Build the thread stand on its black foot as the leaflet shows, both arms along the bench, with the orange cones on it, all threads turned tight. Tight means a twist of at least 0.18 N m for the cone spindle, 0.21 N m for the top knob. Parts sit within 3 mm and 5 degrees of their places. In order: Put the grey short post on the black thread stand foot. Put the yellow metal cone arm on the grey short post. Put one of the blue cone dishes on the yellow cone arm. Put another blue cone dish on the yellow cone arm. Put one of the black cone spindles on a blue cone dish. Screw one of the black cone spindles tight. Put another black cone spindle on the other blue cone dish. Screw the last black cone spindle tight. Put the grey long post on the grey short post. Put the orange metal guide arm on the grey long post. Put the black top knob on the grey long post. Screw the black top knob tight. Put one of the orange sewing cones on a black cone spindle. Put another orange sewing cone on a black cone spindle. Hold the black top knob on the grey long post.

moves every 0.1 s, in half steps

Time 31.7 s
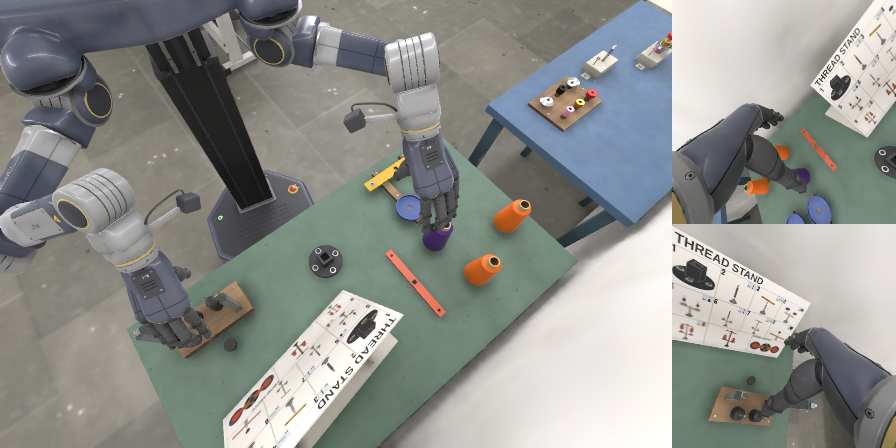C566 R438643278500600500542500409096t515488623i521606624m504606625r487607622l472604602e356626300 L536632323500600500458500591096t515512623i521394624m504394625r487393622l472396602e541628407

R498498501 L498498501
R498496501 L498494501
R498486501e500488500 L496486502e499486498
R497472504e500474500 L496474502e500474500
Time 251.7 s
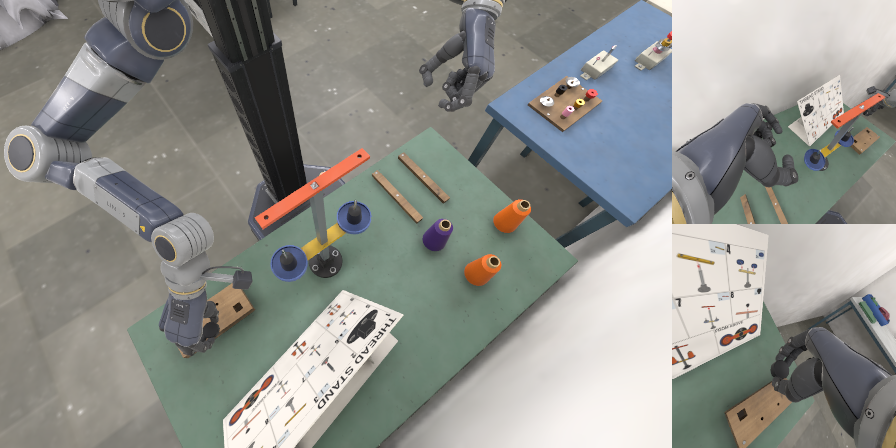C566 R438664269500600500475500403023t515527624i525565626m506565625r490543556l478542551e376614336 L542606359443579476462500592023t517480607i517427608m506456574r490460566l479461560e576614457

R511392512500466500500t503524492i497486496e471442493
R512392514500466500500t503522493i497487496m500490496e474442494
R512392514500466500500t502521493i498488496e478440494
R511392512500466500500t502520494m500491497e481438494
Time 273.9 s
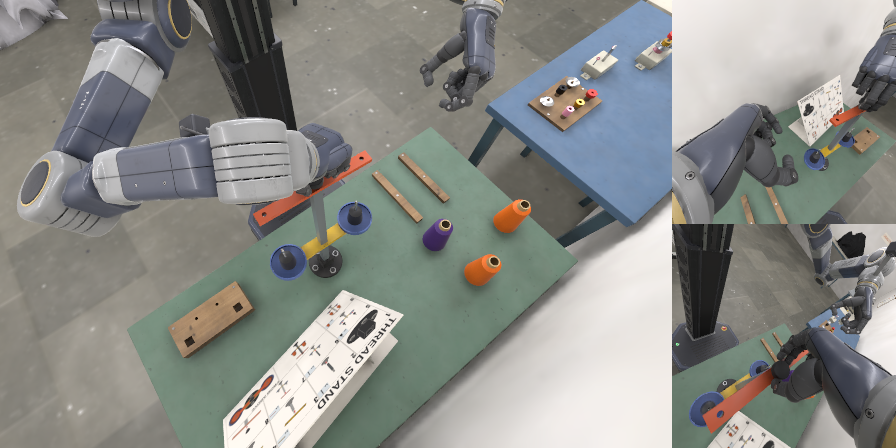C566 R492609321499600501539499592029t515524624i524569625m506568625r490540566l479539559e416589303 L542606359443579476462500592023t517480607i517427608m506456574r490460566l479461560e576614457

R496498502500526500500t500501500i499500500m500499500
R496498502500574500500t501514496i499495498m500493497r500500498l500500499e435506515
R496500500498598501500t503526491i498489497m500488495r500500497l501500497
R496500500498602501500t505531488i498485496m499486494e425508525
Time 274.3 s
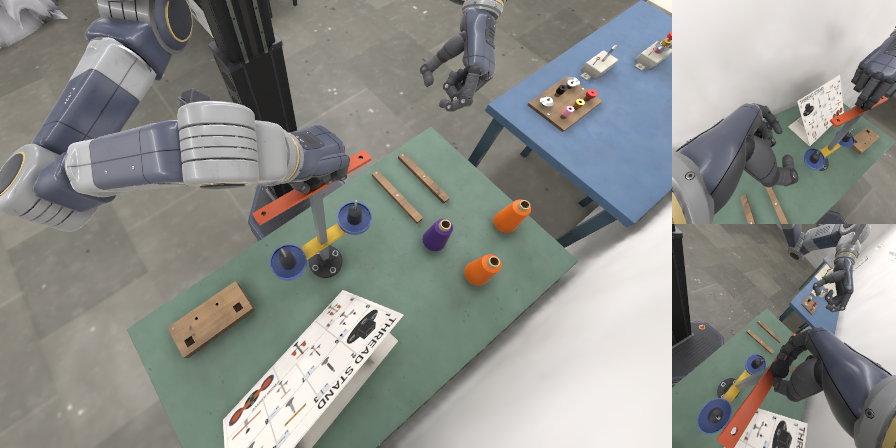C566 R492609321499600501568500573025t514527624i523568625m506566625r490540565l478539559e405589306 L542606359443579476462500592023t517480607i517427608m506456574r490460566l479461560e576614457

R499498503500602500500t505529489i498485496r500500497l501501497
R501498502500602500500i498484495m499486494r500500497
R501498502499600498500t504526491i499485496m500487495l500500498e460448515
R499498503497596499500t504523492i499488497m501489496r500500497l500500498
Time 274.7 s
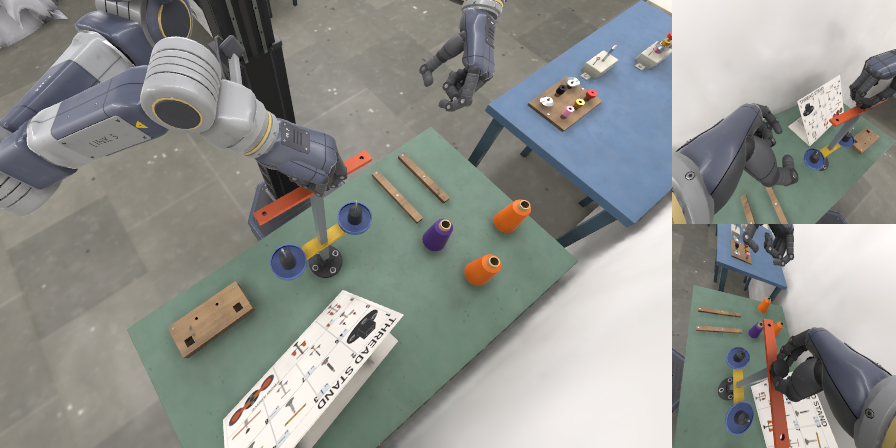C566 R492609321499600501600501495023t514528624i524567625m505565624r491540561l479540555e393584311 L542606359443579476462500592023t517480607i517427608m506456574r490460566l479461560e576614457

R497498504500592500500t504519494i499490497m501492497l500500498
R499498503500592500500t504515496i498492498m500493498r500501497l500501498e548456478
R501498502500594500500t503511497i499494498m500495498l500501498e580468467
R502500504500598500500t502510498i499495499m500496499r499501498
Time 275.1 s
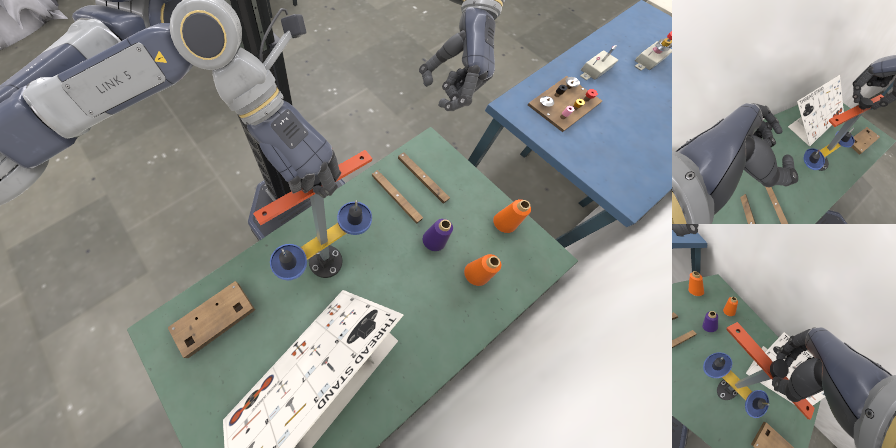C566 R491609321500600501578501438024t515527624i524567625m506565625r491541558l479541553e402573307 L542606359443579476462500592023t517480607i517427608m506456574r490460566l479461560e576614457

R499500503501602502500t501506498i499497499m500498499r500500499
R499498503501602502500t500502500i500499500m500499500r500500501l500500501e625440491
R500498504499586503500t500499500i500501500m500501500
R499498503499548503500t501498500i500503500m500502500r500500501
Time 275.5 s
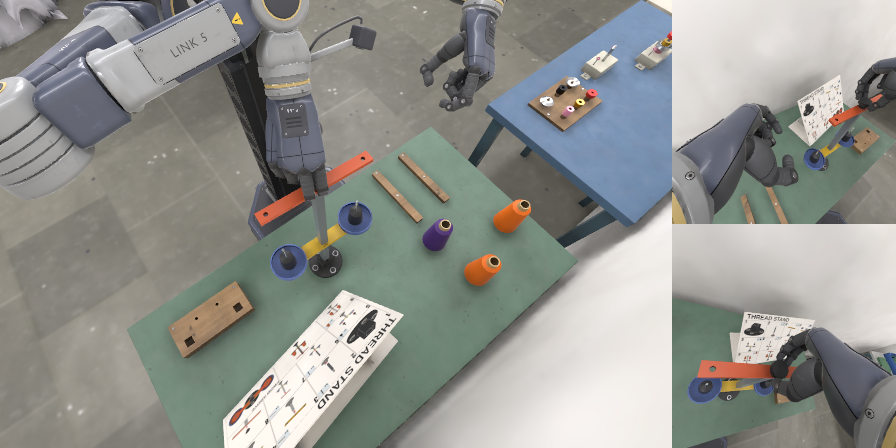C566 R492609321500600500508500400026t513525624i524568625m506566625r490541558l478541553e425561304 L542606359443579476462500592023t517480607i517427608m506456574r490460566l479461560e576614457

R496500502501498502500t501497500i500504500m500504500
R494500501503446501500t501494500i500506500m500506500r500499501l500499501e438518500
R494500501502412499500i500503500m500506500r500500503
R494500501499400498500t500497500r500500504l501498503e384558513
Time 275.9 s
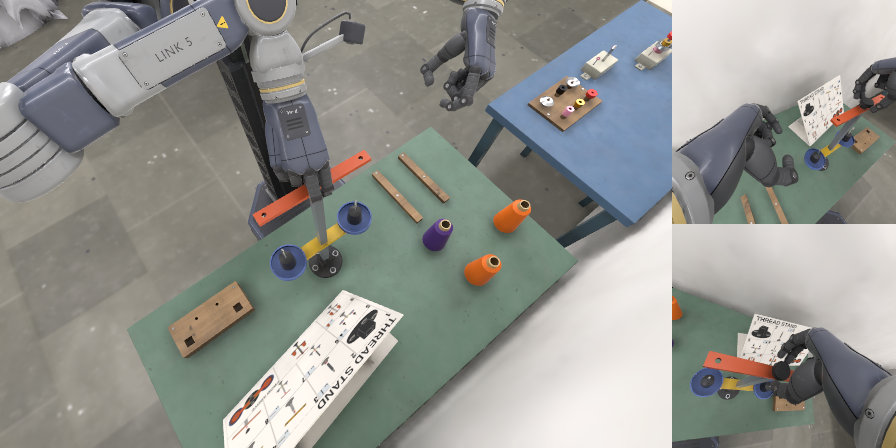C566 R492609321499600501529502404036t515521624i524573625m506571625r491540559l478541553e415565304 L542606360443578476462500592023t517480607i517427608m506456574r490460566l479461560e576614457

R496500502499398498500r500500503l501498503
R498498501500402500500l501498503e405564527
R500498500501406497500r499500502l500500502
R501498502501406497500l500500502
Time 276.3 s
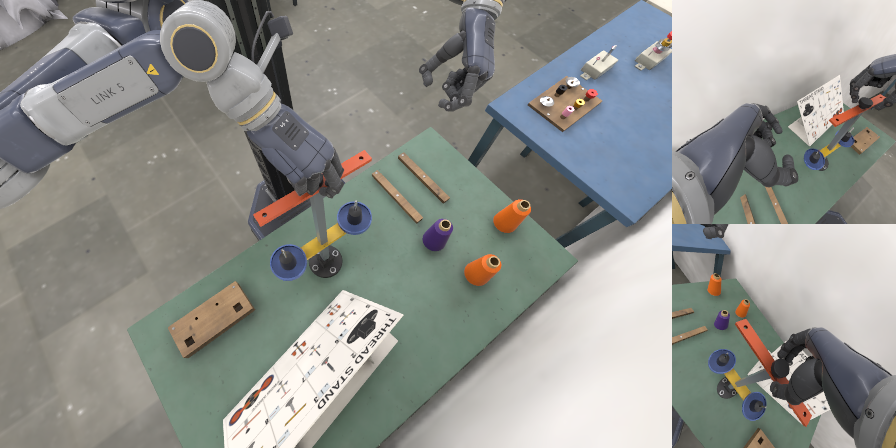C566 R491609321498600501587502450039t514519624i524573625m506574625r491540562l479538557e396579309 L542606359443579476462500592023t517480607i517427608m506456574r490460566l479461560e576615457

R500498500501406497500r500500502e493560508
R500498500501404497500r500500502l500500501
R498500501501400497500r500500502l500501501
R499500503500398500500
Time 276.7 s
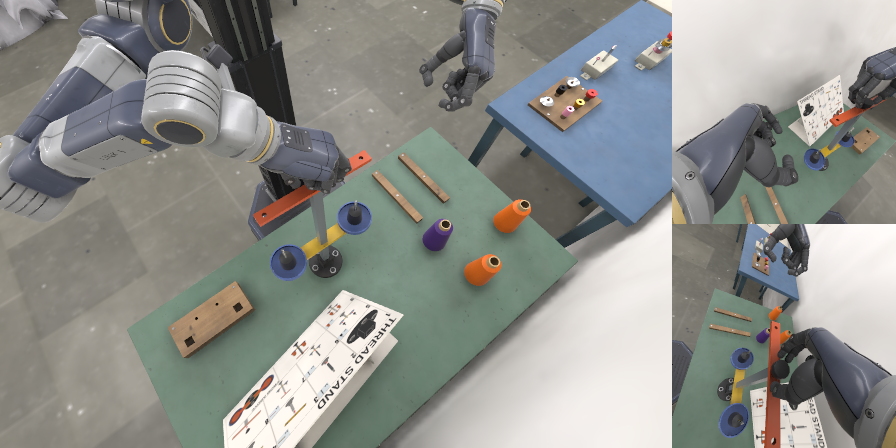C566 R492609321500600501595500531039t514519624i524573625m506574625r490540565l479539559e399591309 L542606359443579476462500592023t517480607i517427608m506456574r490460566l479461560e576614457

R499498503500398500500t501503500i500498500m500497500e568492474
R499500503499398498500t501505500i500496500m500495500
R499500503499404498500e573478478
R499498503500438500500t500504500i500496500m500495500
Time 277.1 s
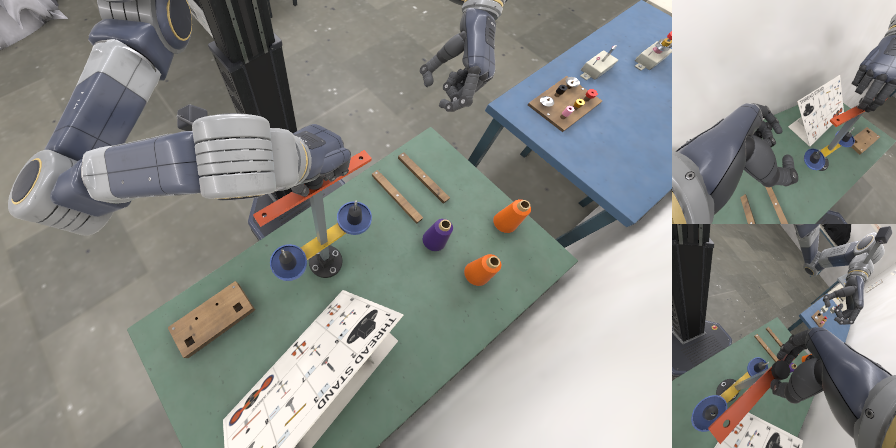C566 R492609321500600501546499589031t515523624i524570625m506570625r490540566l479539559e414589304 L542606359443579476462500592023t517480607i517427608m506456574r490460566l479461560e576614457

R498498501500478500500t500503500i500496500m500496500
Rt500503500
Rt500504499i499499500m500498499
Rt501519495i498493498m500492497r500500498l500500498
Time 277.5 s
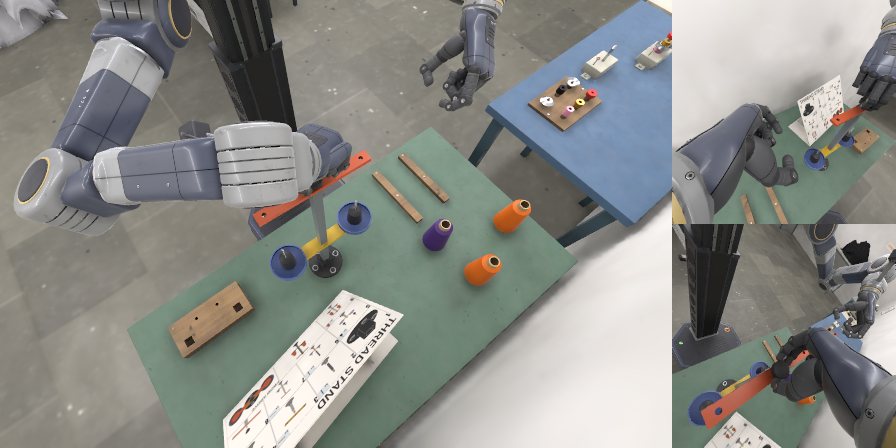C566 R492609321500600501538499593027t515525624i524567625m506567625r490540566l479539559e416588303 L542606360443579476462500592023t517480607i517427608m506456574r490460566l479461560e576614457

Rt503531489i498486496m499485494r500500497l501500497
Rt503531488i498485495m499484493
R498500501i498485495m499483493r500500497l501501498
Rt503527490i498486496m500485494r500500497l501501498
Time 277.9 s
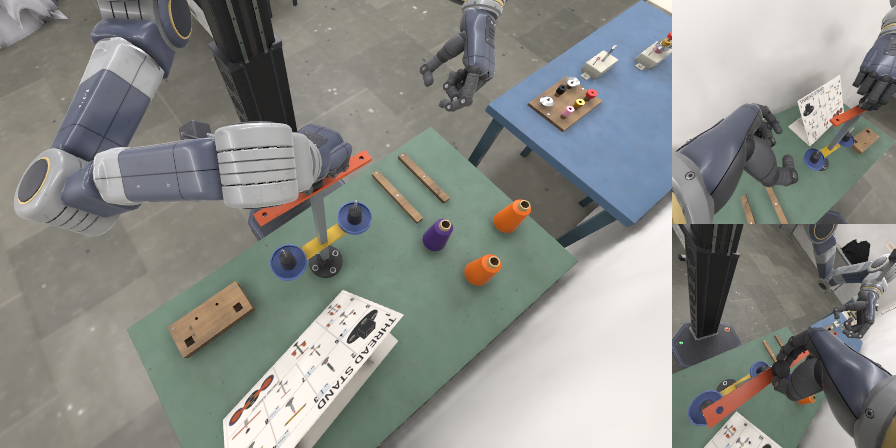C566 R492609321500600501538499593023t515528624i524566625m506566625r490540563l479539556e416588303 L542606359443579476462500592023t517480607i517427608m506456574r490460566l479461560e576614457

Rt502524492i498488497m500486495l500500498
Rt502520494i499490498m500488496r500500497l500500498
Rt501516495i499492498m499490497l500500498
R498500501498520501500t501511497i499494499m500493498r500501497l500501498e483496502
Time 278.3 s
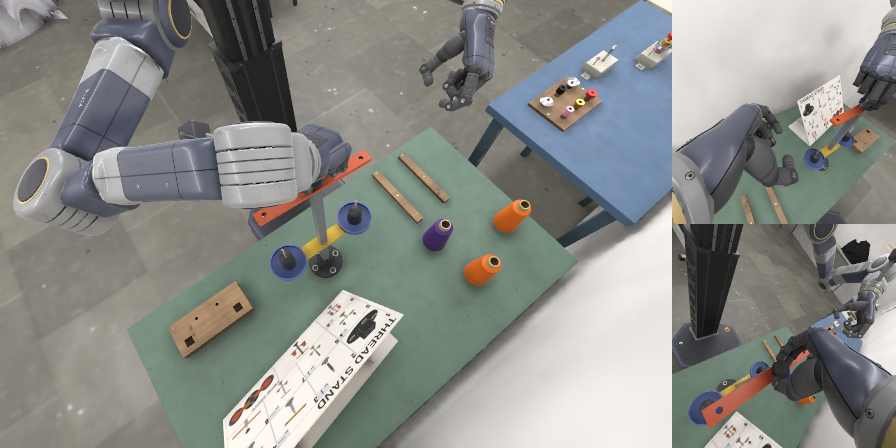C566 R492609321500600501538499593024t515528624i524566625m506566625r490540559l479540553e416588303 L542606359443579476462500592023t517480607i517427608m506456574r490460566l479461560e576614457

R498502501498560501500t500509498i499496499m500494498l500501498
R496500502498590501500t501508498r500501498e422500520
R495500503500602500500t501511498i499495499m500493498r500501498l500501499
R496500502500604500500t502514497e421482527
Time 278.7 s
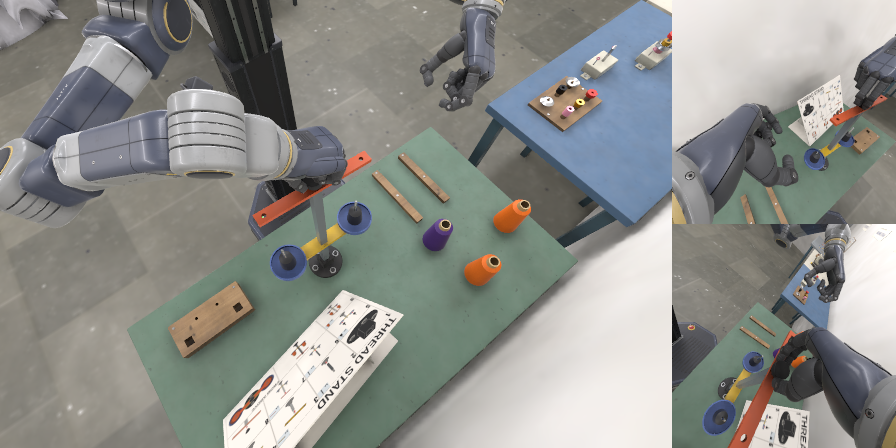C566 R492609321499600501583501555025t514526624i524566625m506566625r490541557l478541551e402588307 L542606359443579476462500592023t517480607i517427608m506456574r490460566l479461560e576614457

R498500501500602500500t502515496i499494498m499492497r499501499
R501500502499598498500t502514496i499495498r499501499e452444520
R501500502499594498500t502513497m500493498 Le503492501
R499500503500590500500
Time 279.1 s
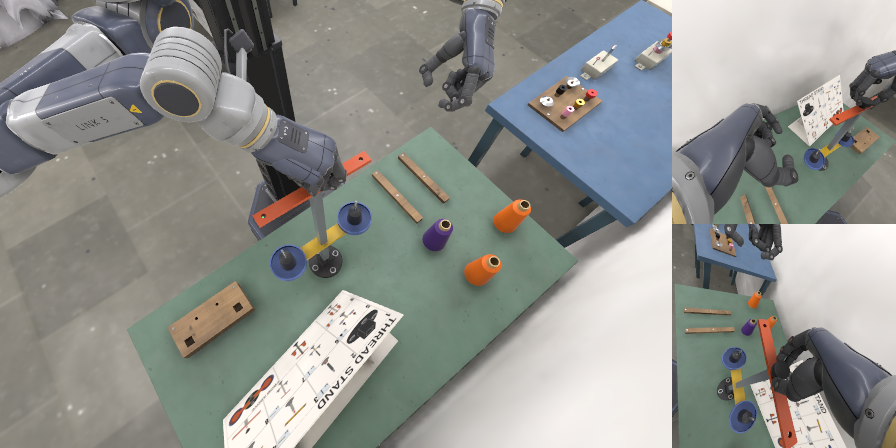C566 R492609321499600501600501492024t514527624i523566625m506566625r490542556l478542551e391576312 L542606359443579476462500592023t517480607i517427608m506456574r490460566l479461560e576614457

R497500504500588500500t502517495i499493498m500491497r500501500e531444490
R499500503500588500500e568484470
R501500502500592500500e597490460
R501500502501596502500t502515496i499494499m500492497e617478463
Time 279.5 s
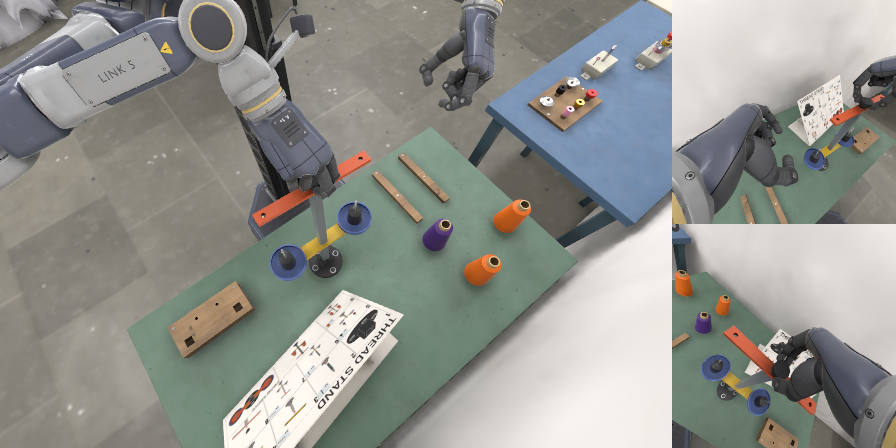C566 R492609321500600501565501424024t515527624i523566625m506566625r490543556l478542551e403568307 L542606359443579476462500592023t517480607i517427608m506456574r490460566l479461560e576614457

R499500503501600502500t501507499i500497500m500496499
R499500503501600502500t500499500i500501500m500501500e620458491
R497500504499570503500t500498500i500502500m500502500e583462502
R497500504499530503500t500498500i500503500m500503500
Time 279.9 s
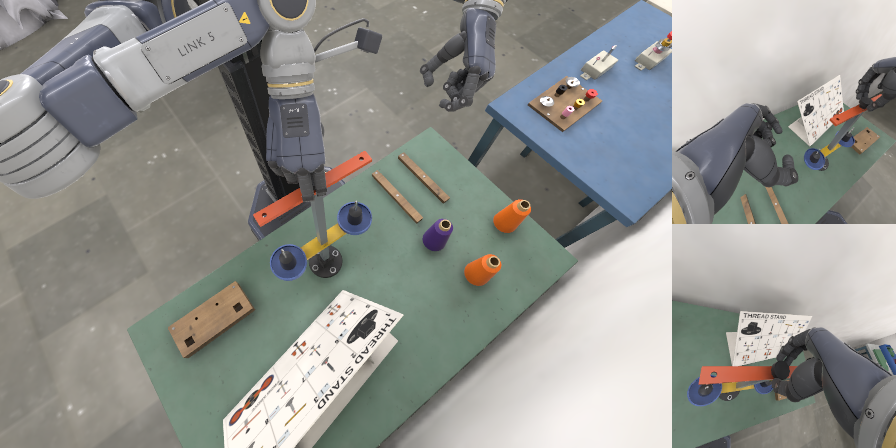C566 R492609321500600500504500400028t514525624i524567625m506568625r490543556l478542551e426560304 L542606359443579476462500592023t517480607i517427608m506456574r490460566l479461560e576614457

R496500502501476502500t501497500i500504500m500504500e480516497
R494500501503428501500t501496500i500505500m500505500r500499502l500499501
R494500501502404499500m500504500r500498506l500499503
R496500500499398498500r500499504l500499503e385570515
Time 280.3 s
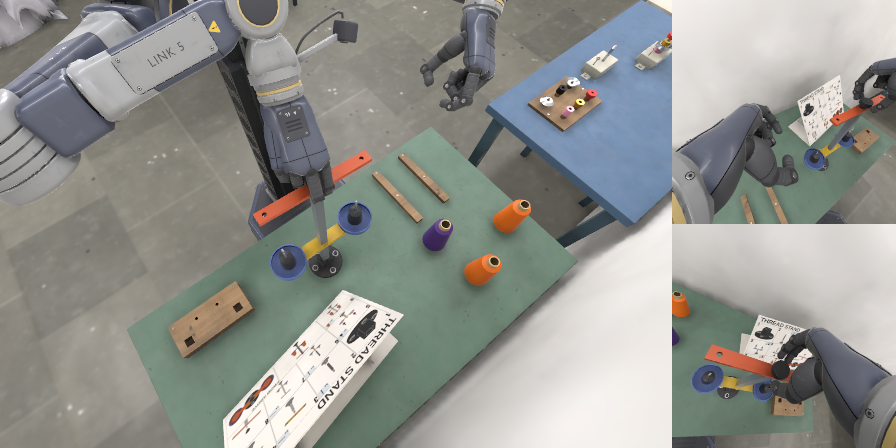C566 R492609321499600502545502411037t515521624i524572625m506573625r490542558l478541552e413567304 L542606359443579476462500592023t517480607i517427608m506456574r490460566l479461560e576614457

R498498501499400498500t500499500r500497504l501498505
R499498503501404497500t500499500i500501500r500498504l501499503e415560528
R501498502501408497500l500500503
R500498500501408497500l500500502
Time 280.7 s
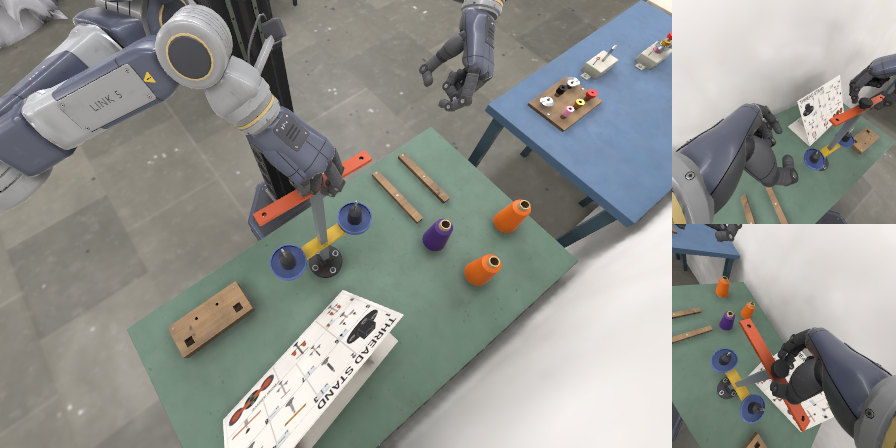C566 R492609321499600500594501465039t515520624i524574625m506574625r490539564l478539557e395581309 L542606359443579476462500592023t517480607i517427608m506456574r490460566l479461560e576614457

R498500501502406499500r500500502
R498500501501402497500r500501502l501500501
R498500501501398497500l501500501e542530486
R499500503499398498500
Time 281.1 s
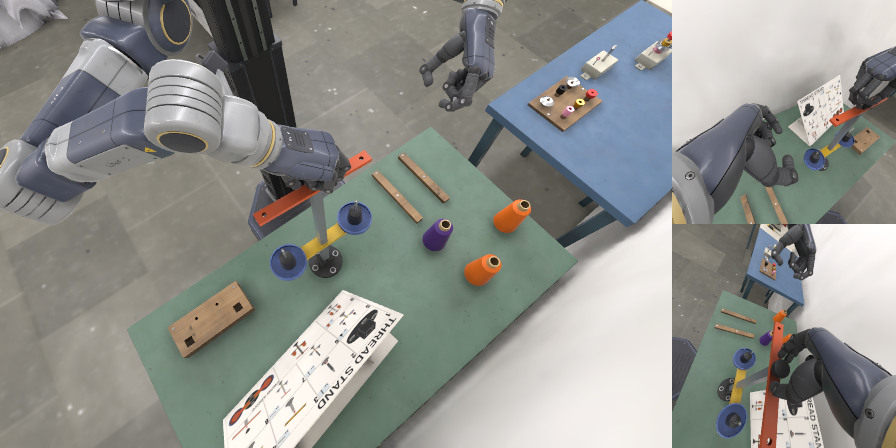C566 R492609321500600501596500529039t515520624i524574625m506574625r490540566l479539559e400592309 L542606359443579476462500592023t517480607i517427608m506456574r490460566l479461560e576614457

R499498503499398498500t500505500i500496500m500495500e572488474
R499498503500398500500
R499498503500416500500t500505500i500496500m500495500e565474481
R499500503499456498500t500504500i500496500m500495500e531470490
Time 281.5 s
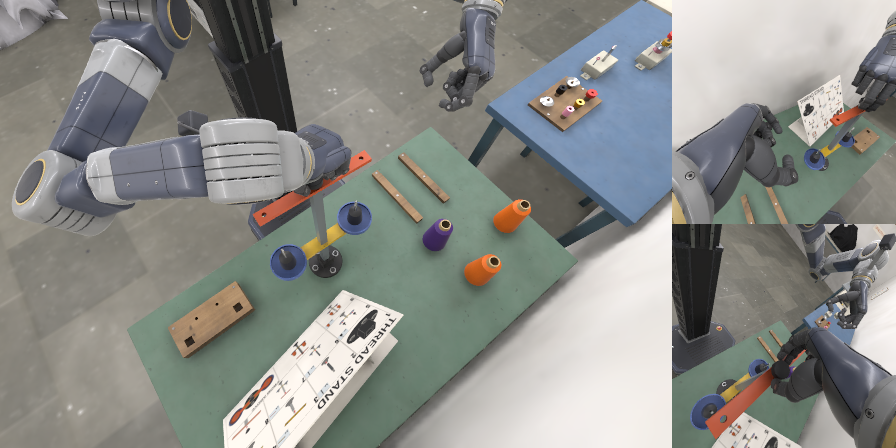C566 R492609321500600502549499587031t515524624i524570625m506569625r490540566l479539559e415589304 L542606359443579476462500592023t517480607i517427608m506456574r490460566l479461560e576614457

R498500501498504501500t500504500i500496500e488480500
R496500502498556501500t500503499i500499500m500498499e447496511
R494500501498590501500t502518495i499494498m499492496r500500498l500500499
R496498500500602500500t504529489i498488496m499486494r500500497l500500497
